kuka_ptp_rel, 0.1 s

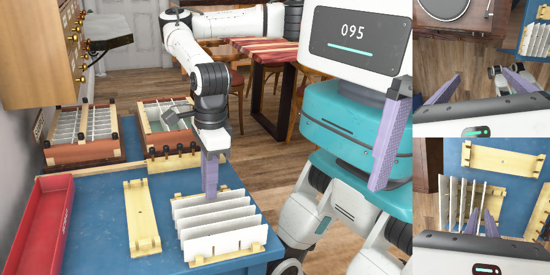R joints 86 35 -99 115 -98 82 94, 379 -114 813, 0 0 -100, -23 -97 0, 18. L joints 109 69 -81 124 112 -108 59, 330 290 1029, 0 0 -100, 0 -100 0, 128. Torso joints 317. Base. Camera 676 406 1263, -43 -77 -47, -87 49 0

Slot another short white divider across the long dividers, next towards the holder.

R: PTP_REL {A1 -1.11, A2 -0.29, A3 -0.67, A4 -0.70, A5 -1.29, A6 -0.87, A7 -0.11}
